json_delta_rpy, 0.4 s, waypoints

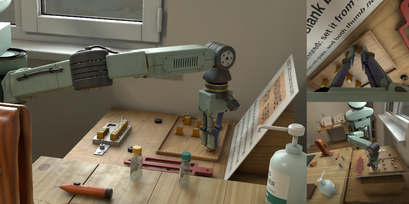R 822 -47 39, 0 0 -100, -82 -57 0, 18. Base. Camera 635 -1395 585, 1 95 -31, 100 0 4

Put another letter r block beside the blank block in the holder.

{"arm": {"position": {"x": -0.9, "y": 0.3, "z": 31.8}, "rotation": {"roll": 0.1, "pitch": 0.0, "yaw": 0.1}, "grip": 0.12}, "base": {"forward": -0.1, "left": -0.2, "turn_left": 0.0}}
